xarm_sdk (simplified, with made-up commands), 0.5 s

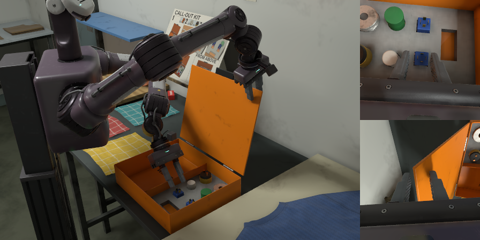R 612 -128 1134, 23 30 -93, -85 -40 -34, 32. L 340 -137 846, 26 -57 -78, -91 -42 0, 35. Base. Camera 175 -1244 1646, 15 88 -45, 98 -20 -6
right.set_servo_cartesian([612.2, -128.5, 1133.8, -159.7, 9.2, -61.5])
right.set_gripper_position(246)
left.set_servo_cartesian([340.4, -136.6, 846.0, 179.9, -39.0, -65.2])
left.set_gripper_position(272)
base.move(0.0, 0.0, 0.0)

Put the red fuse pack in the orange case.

right.set_servo_cartesian([612.6, -128.5, 1133.6, -159.6, 9.2, -61.5])
right.set_gripper_position(245)
left.set_servo_cartesian([348.1, -67.3, 895.1, 179.7, -27.8, -66.9])
left.set_gripper_position(326)
base.move(0.0, 0.1, 0.0)
